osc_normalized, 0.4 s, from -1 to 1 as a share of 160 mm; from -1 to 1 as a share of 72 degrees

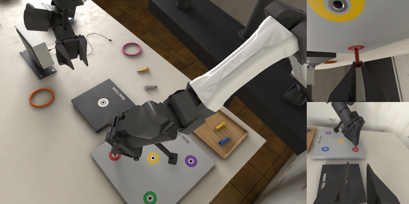R 612 -62 967, 8 93 -36, 99 -4 9, 36. L 625 166 852, 65 -49 -58, 61 79 2, 11. Camera 687 411 1406, -34 -48 -81, -85 53 4

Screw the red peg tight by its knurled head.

[0.000, 0.000, 0.000, 0.000, 0.000, 0.000, 0.05, 0.017, 0.007, 0.000, -0.006, 0.007, -0.365, 0.06]
